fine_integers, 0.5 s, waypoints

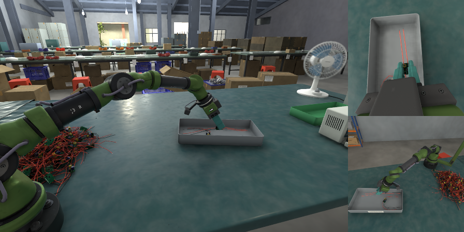R 654 -258 826, 31 -46 -84, -82 -58 2, 16. Camera -55 -455 1175, 78 48 -40, 52 -85 0
65367,-25825,82630,24626,-12681,7269,1605

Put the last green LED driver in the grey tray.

65380,-25947,77918,24629,-12686,7286,1109
